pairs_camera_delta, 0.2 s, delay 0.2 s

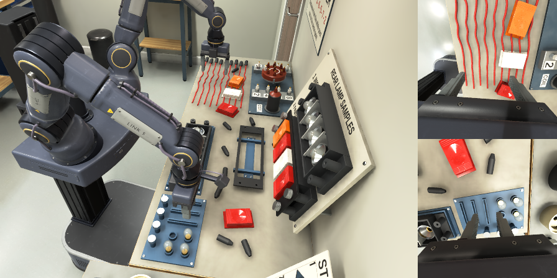R -53 184 794, -2 74 67, -23 65 -72, 37. L 25 -303 1294, -2 75 66, 96 19 -18, 92. Base. Camera 773, 2 -74 -67

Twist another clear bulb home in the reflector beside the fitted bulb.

R: position x=-2 y=+38 z=-20 rotation rx=+0.1 ry=-3.2 rz=-2.9 | base forward=+0 left=+0 turn_left=+0.0
